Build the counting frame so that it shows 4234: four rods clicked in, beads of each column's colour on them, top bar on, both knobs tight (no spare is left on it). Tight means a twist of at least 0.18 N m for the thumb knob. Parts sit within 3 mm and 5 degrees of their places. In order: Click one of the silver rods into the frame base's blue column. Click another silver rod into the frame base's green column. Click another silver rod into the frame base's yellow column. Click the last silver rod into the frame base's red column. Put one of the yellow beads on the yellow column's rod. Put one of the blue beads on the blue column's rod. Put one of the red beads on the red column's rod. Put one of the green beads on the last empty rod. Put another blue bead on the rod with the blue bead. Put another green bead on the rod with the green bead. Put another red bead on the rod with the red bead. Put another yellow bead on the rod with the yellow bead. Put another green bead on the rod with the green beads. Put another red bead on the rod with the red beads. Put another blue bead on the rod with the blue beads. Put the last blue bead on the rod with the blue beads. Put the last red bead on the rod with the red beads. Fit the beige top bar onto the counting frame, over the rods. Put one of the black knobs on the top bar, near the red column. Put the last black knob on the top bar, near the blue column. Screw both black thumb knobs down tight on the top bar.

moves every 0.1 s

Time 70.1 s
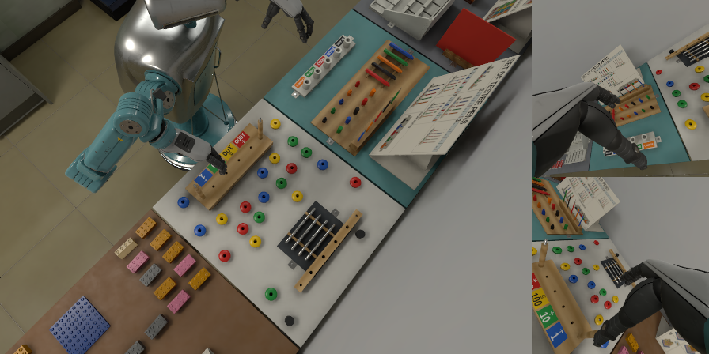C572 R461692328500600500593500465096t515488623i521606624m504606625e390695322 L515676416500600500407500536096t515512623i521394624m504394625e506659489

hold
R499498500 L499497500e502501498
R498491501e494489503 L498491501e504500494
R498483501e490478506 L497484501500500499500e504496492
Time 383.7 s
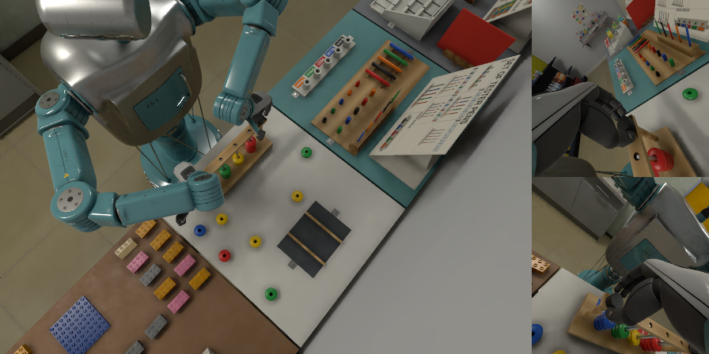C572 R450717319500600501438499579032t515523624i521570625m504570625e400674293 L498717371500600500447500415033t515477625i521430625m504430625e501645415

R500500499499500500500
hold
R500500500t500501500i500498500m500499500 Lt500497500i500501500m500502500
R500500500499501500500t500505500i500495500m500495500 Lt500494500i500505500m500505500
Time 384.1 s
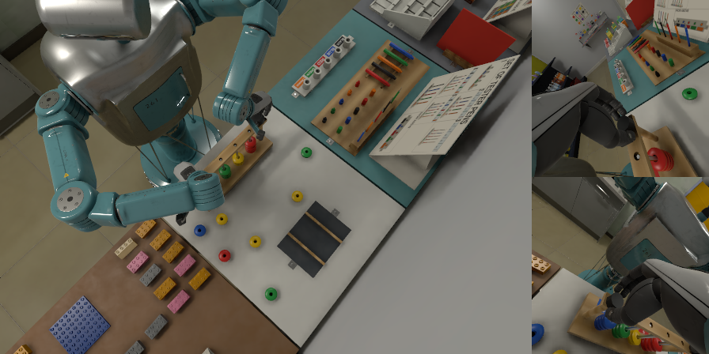C572 R450717319500600500438500579031t515524624i521569625m504570625e400673293 L498717371500600500447500415030t515476625i521430625m504431625e501645415

R500499500i500495500 L500500501501501500500t500494500m500505500
R500499500500501500500t500504500i500494500m500495500 Lt500494500i500505500m500505500
R500500500500501500500t500499500i500494500m500495500 L501500501500501501500t500500499i500505500m500505500
R500500500500502500500i500499500m500495500 Lt500500499i500505500m500505500
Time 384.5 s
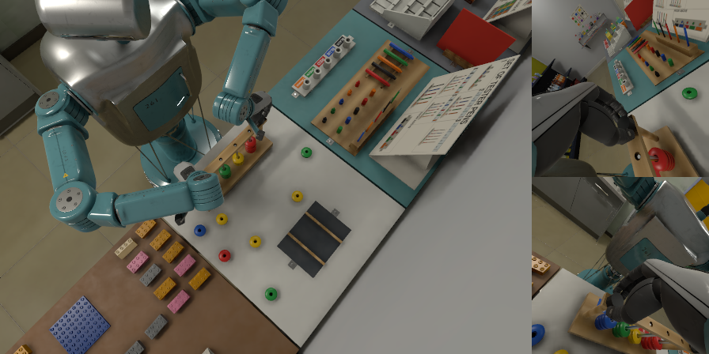C572 R450717319500600500440500580024t515525625i521564626m504564625e400673293 L498717372499600500446500416023t515475625i521436626m504437626e501645415

Rm500495500 L500500501500502500500i500500499m500505500
R500500499500506500500t500505499i500496499m500500499 L500500499500507500500i500499500m500506500e497496501
R500500500500512500500t501509498i500493498m500499499 L500500499500514500500t500495499i500503499m500501499
R500500500500525500500t501509498i500492498 L500500499500527500500t500491498i500507499m500502498
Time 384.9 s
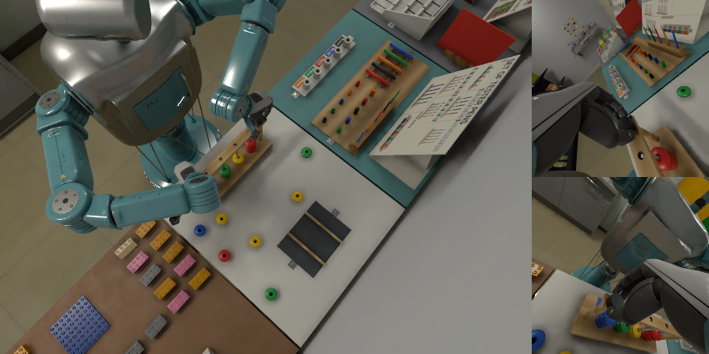C572 R450717319500600499451500587022t515526624i521563626m504563625e398674292 L498717372500600501434500425022t515475624i521436625m504439626e501644416

R501500500500537500500m500497499e470497490 L500500499499540500500t500494499i500505499m500501498
R501500500500546499500t501507499i499494499 L500500499499550500500t500494499
R501500500499551499500t501508499 L500500500500555500500t500493499i499505499m500502499
R501500500500553500500i499494498e452496492 L500500499500558500500e518502542
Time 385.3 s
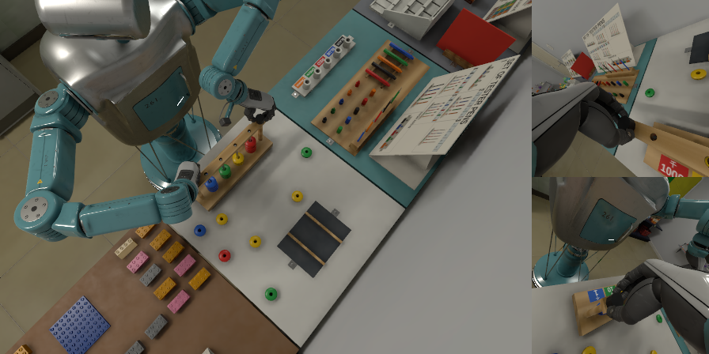C572 R450717319500600498507502600022t515527624i521563626m504563625e383673288 L498717371500600500402500479021t515474624i521437626m504439625e505643426

R501500499500554499500t502508498 L500500499500558501500t500492498i499506498m500503499
R501500499500554499500i500493498 L499500500500558501500i500507498e522515554
R501500499500554499500 L499500500500558500500
R501500499500550499500e471480507 L499500500500554500500
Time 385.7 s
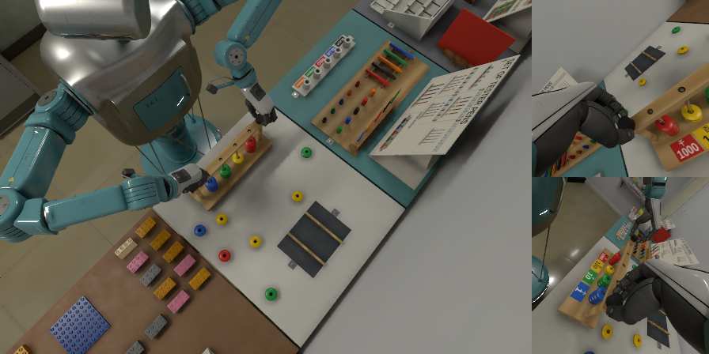C572 R451717319499600499582502558021t516527624i522563626m504563625e365669287 L498717371500600501427500568021t515473624i521436626m504439625e514649448

R500500500500546499500 L500500501500550501500
R500500499500543499500 L500500501500547501500e508525537
R500500499500542499500 L500500500500545501500
R500500500500541499500 L500500500500543501500
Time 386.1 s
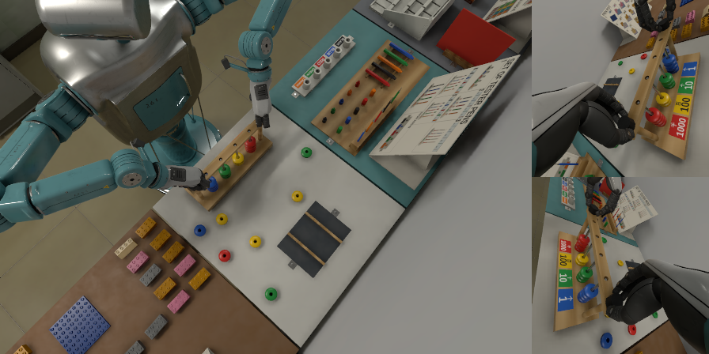C572 R451717319499600499600501507021t515527624i522563626m504563625e360660291 L498717371500600501478499598021t515473624i521436626m504439625e518659463

R500500500500540500500e514491502 L500500500500543501500
R500500499500540500500 L500500500500543501500e510529497
R500500499500540499500 L500500501500544501500
R500500500500536499500 L501501502501548501500e511533477
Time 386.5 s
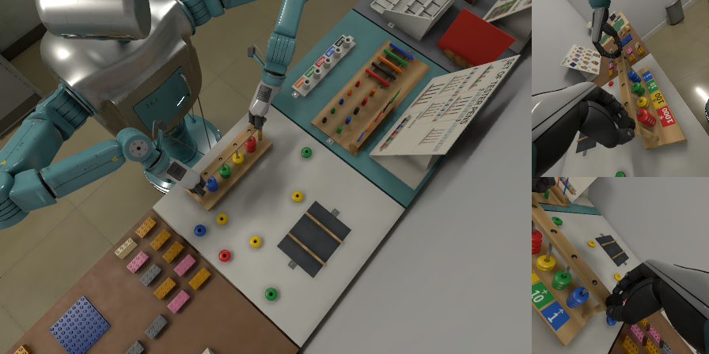C572 R451717319500600499584500445021t515527624i522563626m504563625e368654293 L498717371501600500548500588021t516473624i521436626m504439625e521670463

R500500499500531500500t501507499i499494498m500498499 L500501501501553500500
R500500499500520500500t501505499i499495498m500499499 L500501501501556501500
R500500500t501506499 L500500501501558501500t498494499e502508451
R500500500500502500500t501508499 L500500501501559501500
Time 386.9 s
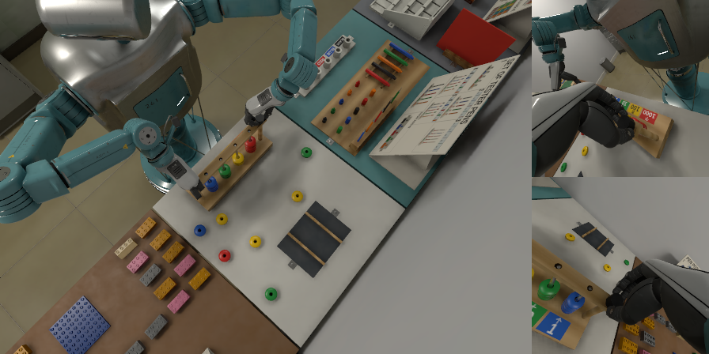C572 R451717319500600499568499427022t515526624i522563625m504563625e376650295 L498717371500600499597500525021t515472624i521435626m504438625e524678447

Ri499494499m500498500 L500500501501559500500e493498446
L500500501502551500500e490494455
Rt502508498 L500500501502540500500
Ri499494498 L501500501501524500500
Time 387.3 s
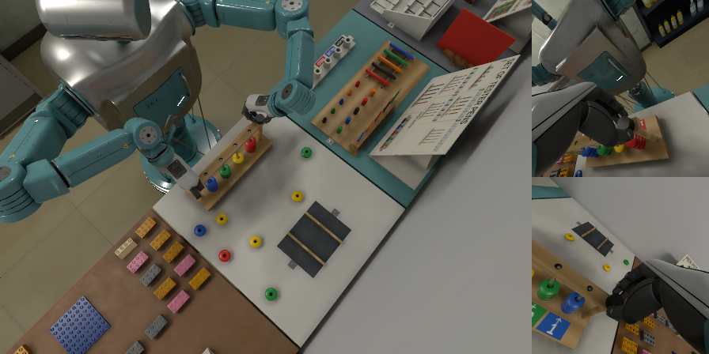C572 R451717319500600499568499427021t515527625i522563626m504563625e376650295 L498717372499600500593501464021t514473624i521436626m504439625e521678428

hold
L500500500
hold
Rt502507498 Lt501494499
R500500499500499500500t501503500i500498500m500499500 Lt500498499i500503499m500501499
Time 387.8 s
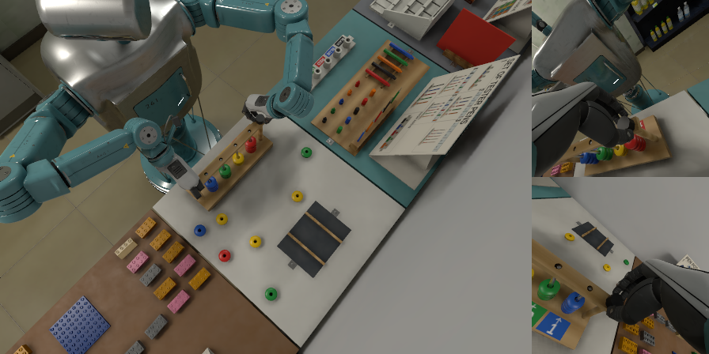C572 R451717319500600499568499427021t515526624i521562626m504563625e376650295 L498717372500600500590500456021t514473624i521437626m504439625e520678426

R500500499501498500500t500499500i500501500m500501500 L500500501500499500500t500501500i500499500m500499500
R500500500501495500500t500499500 L500500501500496500500
R500500500501491500500t500499500i500502500m500503500 L500500500501491500500t500501500i500498500m500498500
R500501500501481500500t500498500i500502500m500503500 L500500500501481500500t500502500i500497500m500497500e504498515
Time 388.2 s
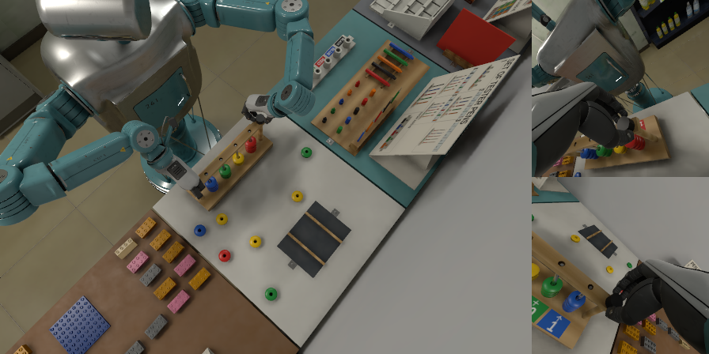C572 R451717319500600500575500434025t515524625i522565626m504565625e374652294 L498717372500600501594500465025t514475624i521435626m504437625e521678427

R500501500501469500500t500496500i500505500m500506500 L499500500500470500500t500505500i500495500m500495500
R499500500500464500500i500506500m500505500e471517492 L499499500500459499500t501504500i500495500m500493500e507496537
R499499500500467500500t500499500 L500499499500451499500t501501500
R500499500500478499500t500502500 L500499500499446500500t501498500
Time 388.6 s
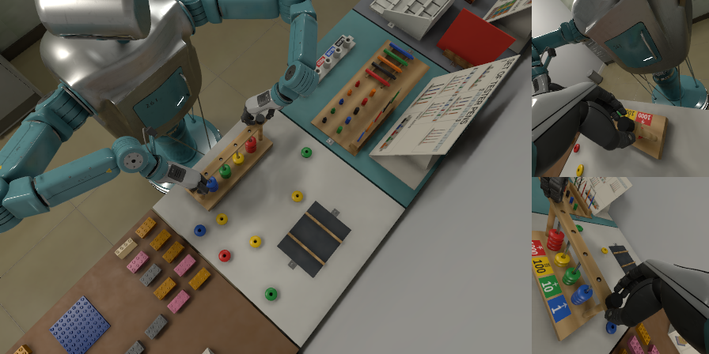C572 R451717319500600500597500475034t515521625i522570626m504570625e363658291 L498717372501600501596499526034t514479624i521430626m504430625e523676441

L500500500499445500500e501495550
R500500500500498500500 L500500499499445500500
L500500499499445500500e494486539
R500499500 L500499500499448500500e491479531
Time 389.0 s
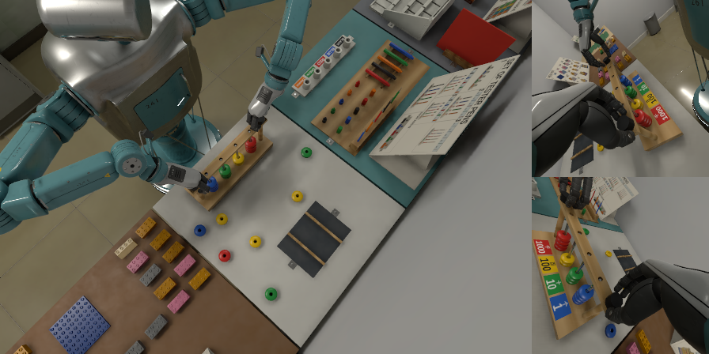C572 R451717319500600500598500480032t515523625i522571626m504570625e361660291 L498717371501600502556498583032t515477624i521429626m504429625e523673460

L500498500499452500500
L500499499499454500500
L500500499499455500500
L500500500499454500500e494478488
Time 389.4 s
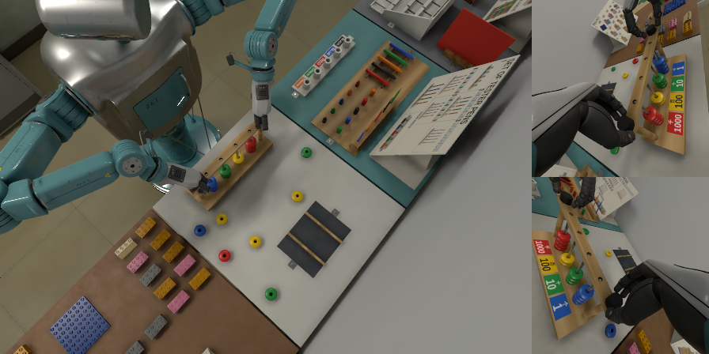C572 R451717319500600500598500480032t515523625i522571626m504570625e362660291 L498717371500600501483499599032t515477624i521429626m504429625e520665464

L500499500499451500500
L500499499500449500500
L500500499500447500500e490472453
L501500499500446499500
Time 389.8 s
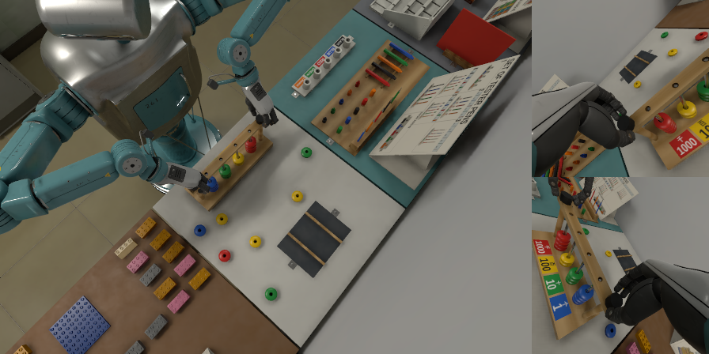C572 R451717319500600500598500480032t515523625i522571626m504570625e362660291 L498717371500600500421499561032t515477624i521429626m504429625e517654451

L501499500500453499500
L500500500500464500500e487488464
L500501500500479500500
L499500500
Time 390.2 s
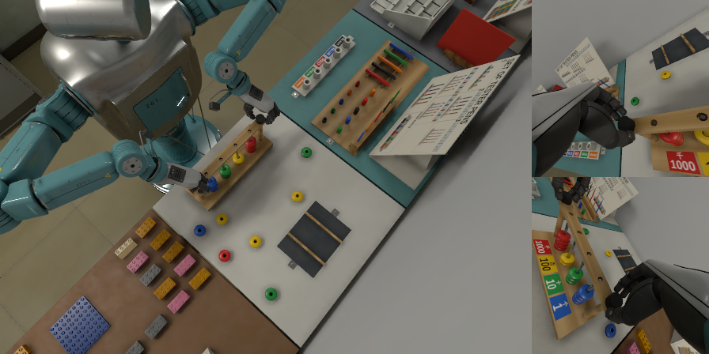C572 R451717318500600500598500480032t515523625i522571626m504570625e362660291 L498717371500600500402500521032t515477624i521429626m504429625e512648436

hold
hold
R500500501t500503500i500496500m500497500 Lt500498500i500503500m500503500
R500501501500501500500t500506500i500493500m500495500 L500501499501501500500t500495500i500506500m500505500
Ri500493500m500495500 Li500506500m500505500
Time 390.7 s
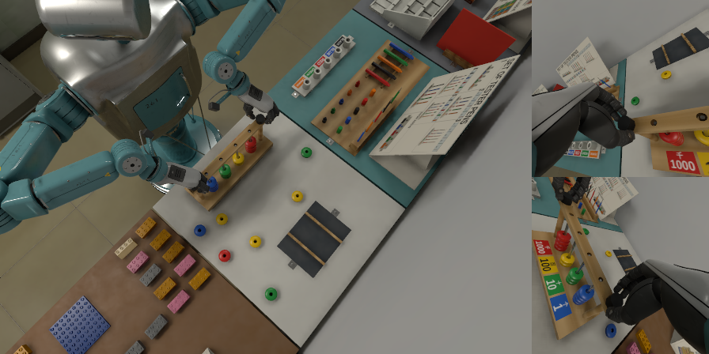C572 R451717319500600500598500479027t515526625i522568626m504568625e362660291 L498717371500600500402500521028t515475624i521432626m504432625e512648435

Rt500502500i500493500m500495500 Lt500495500i500506500m500505500
R500500500501501500500t500500499i499497500m500495500 L500500500500501500500t500501500i500506500m500505500
Ri499498499m500494500 Li500501500m500505500
R500500500500501500500t501506499i499493498m500499499 L500500500500501500500t500497499i500503499m500501499
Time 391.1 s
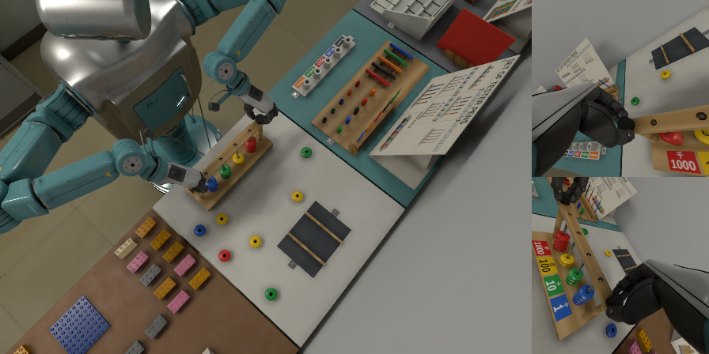C572 R451717319500600501598500478023t515526624i521564626m504563626e362660291 L498717371500600501403500522023t515475625i522436626m504437626e512648435

R500500501500502500500t502516496i500488496m501497498 L500500500500502500500t501486497i499508497m501502498
R499500501500504500500t502522494i499485495m501496497 L500500500500504500500t502478493i499514495m501505497
R500500500500507500500t502520494m501494497 L500500500500507500500t502479494
R500500500499513500500t502520494i499484495 L500500500500513500500
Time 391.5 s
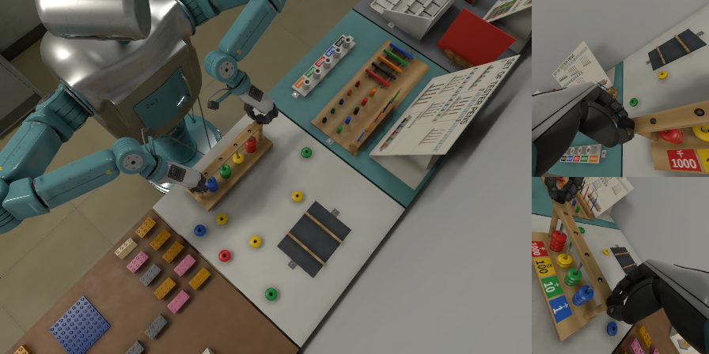C572 R451717319500600501596500472020t514528624i521563626m504563625e363659291 L498717371500600501404500528020t515472624i521437626m504437625e513649437

R500500500500519501500t503521494 L500500500500519500500t502479494i499515495m500506498
R500500499500522501500m500493498e516485506 L500500500500522501500t502477493i499516495
R500500499500522500500t505522493m500493497 L500500500500523501500
R499500499499523500500i498484494 L500500500500523500500t501476492i499517494e505508522
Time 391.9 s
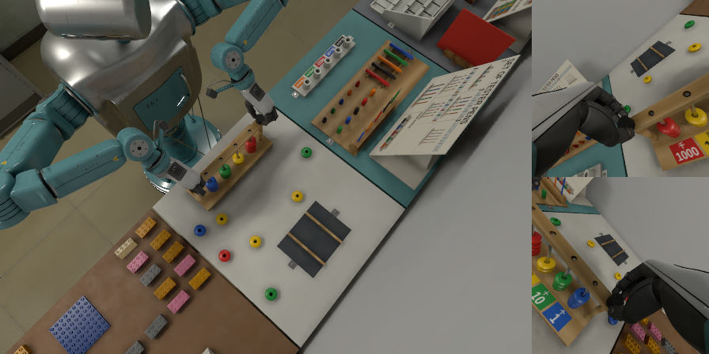C572 R451717319500600501584500445019t513528624i522562626m504563625e369654293 L498717371500600501417499555020t516472624i521436626m504438625e516652445

R499500499500523500500t506523493m500493497 L499500499500522500500t501474491i499519493m500506498
R499500499500523501500t507525491i498482493m500492497 L499500499499522500500t500474491
R500500500500522501500t507526491 L499500500500523501500
R500500500499522500500 L500500500500523501500
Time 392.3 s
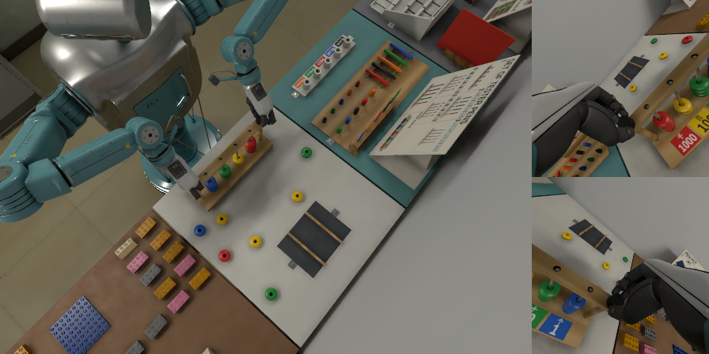C572 R451717319500600501561501421018t512529624i523561626m504563625e378650296 L498717371500600501439500579019t517471624i522436626m503439625e518657454

R499500499500521500500t508526491e520489511 L500500500500521500500
R499500499500514501500 L500500500500513500500
L500500499500505500500t497476491
R499500500500501500500t510526491
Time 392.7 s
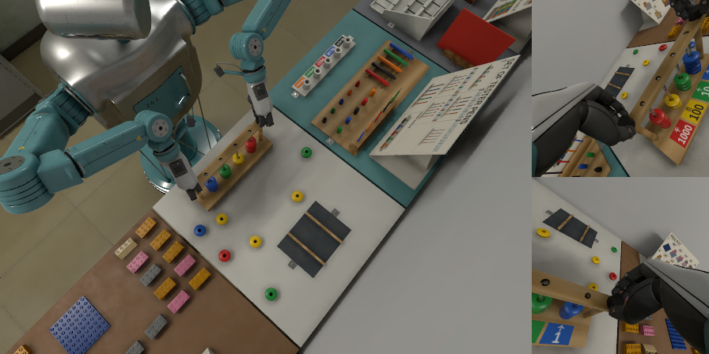C572 R451717319500600500544501410018t511529624i523561626m504563625e384647299 L498717371500600501456500590018t519470624i522436626m503439625e519660459

Lt495476491i498520493m501505498
hold
Rt511526491i497482493
hold
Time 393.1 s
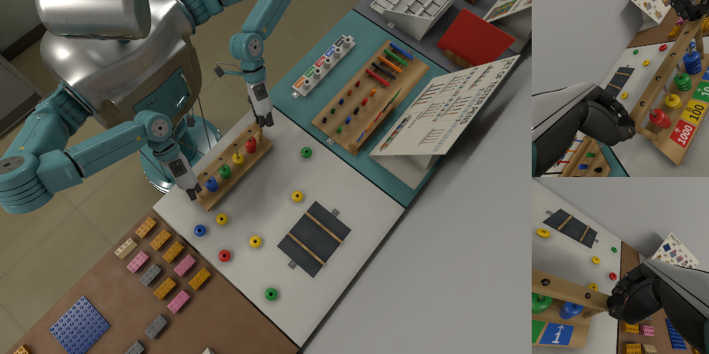C572 R451717319500600500544500410018t511529624i523561626m504563625e384647299 L498717371500600500456500590018t519470624i522436626m503439625e519660459

L499500500t494476491
Rt512526491
hold
hold
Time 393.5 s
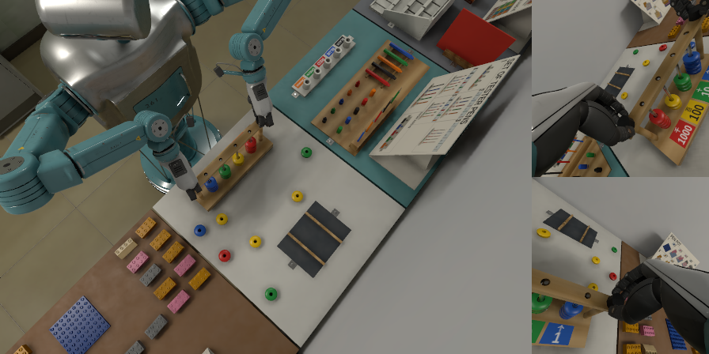C572 R451717319500600500545500410018t512529624i522561626m504563625e384647299 L498717371500600500455500590018t518470624i522436626m503439625e519660459

Rt506514496i498490497m500496498 Lt497488497i499510497m501503499
Rt499500500i500499500m500500501 Lt501500500i500501500m500501500
Rt500499500i500501500m500501500 Lt500501500i500499500m500499500
Rt500499500i500501500m500502500 L499501500t499501500i500499500m500498500
Rt501498500i500502500m500502500 Lt499501500i500498500m500497500
Rt501498500i500502500m500503500 Lt499502500i500498500m500497500
Rt502492500i499510499m500508500 Lt498508500i499491499m500490500
